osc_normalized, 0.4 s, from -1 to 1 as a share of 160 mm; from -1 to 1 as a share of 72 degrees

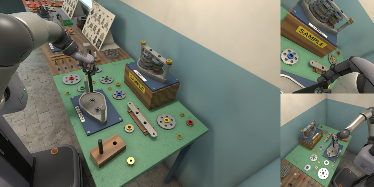R 381 36 221, 0 0 -100, 97 -24 1, 7, tips 13 29 104, 20 48 106, 6 50 105, -8 36 47. Base. Camera 369 -567 636, 30 68 -67, 94 -32 10

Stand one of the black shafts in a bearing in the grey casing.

[-0.009, 0.042, -0.106, -0.004, 0.002, 0.020, 1.00, 0.000, 0.000, 0.000, 0.000, 0.000, 0.000, 0.000, 0.000, 0.000, 0.000, 0.000, 0.000, 0.000, 0.000, 0.000]
